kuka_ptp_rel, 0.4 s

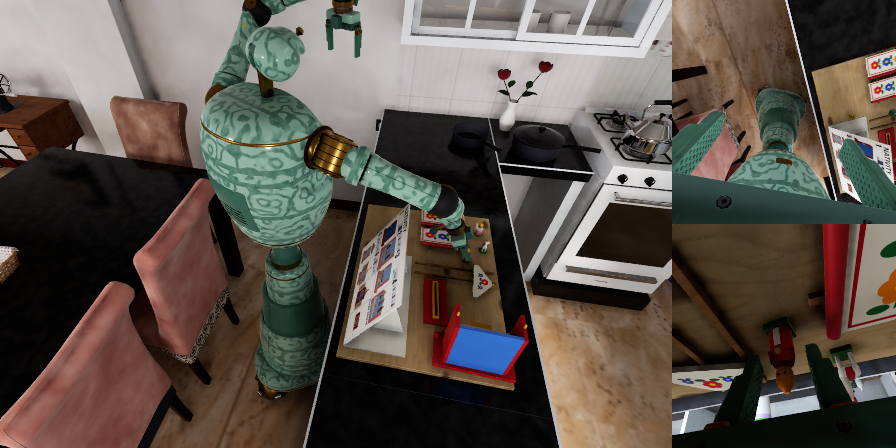R joints 55 60 -99 74 -155 59 -87, 425 -545 57, 23 -44 -87, 88 48 -1, 41. L joints 139 12 -108 68 -91 128 -172, 426 71 654, 4 0 -100, 0 -100 0, 110. Torso joints 566. Base. Camera -599 -796 1071, 55 49 -68, 66 -75 -1

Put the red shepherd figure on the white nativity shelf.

R: PTP_REL {A1 -0.11, A2 -0.28, A3 0.03, A4 -0.60, A5 0.28, A6 -0.30, A7 -0.15}
L: PTP_REL {A1 -0.05, A2 -0.08, A3 -0.06, A4 -0.17, A5 -0.02, A6 0.02, A7 -0.11}
